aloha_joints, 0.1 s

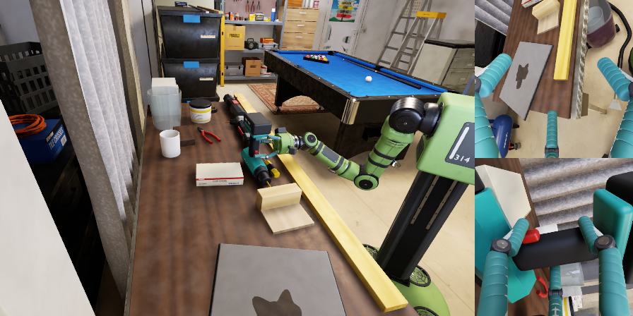R joints -11 3 82 118 69 -42 22, 245 -663 107, 75 -67 4, 21 29 93, 66. L joints 76 30 -43 80 -61 89 -62, 494 34 280, -19 -85 -49, -92 33 -22, 102. Torso joints 632. Camera 1042 -301 581, -75 -41 -52, -51 86 5
[1.322, 0.529, -0.743, 1.404, -1.059, 1.561, -1.080, 1.00, -0.191, 0.058, 1.432, 2.052, 1.212, -0.731, 0.387, 0.65, 0.632]

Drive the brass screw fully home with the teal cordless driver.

[1.322, 0.529, -0.743, 1.402, -1.059, 1.562, -1.081, 1.00, -0.180, 0.043, 1.420, 2.073, 1.188, -0.736, 0.412, 0.62, 0.632]
